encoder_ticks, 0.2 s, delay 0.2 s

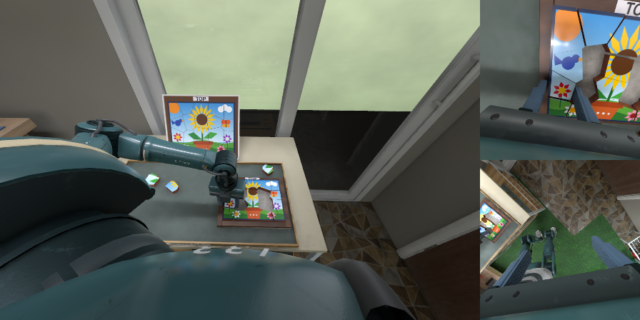R joints -9 132 34 100 -45 100 -150, 362 -316 1281, 0 0 -100, 0 -100 0, 110. L joints 52 59 -84 116 -120 75 83, 350 246 812, 0 0 -100, 40 -92 0, 48. Torso joints 439. Base. Head 32 46. Camera 98 43 1368, 59 37 -72, 53 -85 0
1943,3550,2439,3180,1538,3182,343,110,2637,2723,1095,3369,685,2900,2992,48,439,0,0,2048,2411,2571

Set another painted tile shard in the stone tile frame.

1942,3551,2439,3180,1538,3182,343,110,2667,2729,1119,3387,722,2939,2993,48,439,0,0,2048,2411,2570
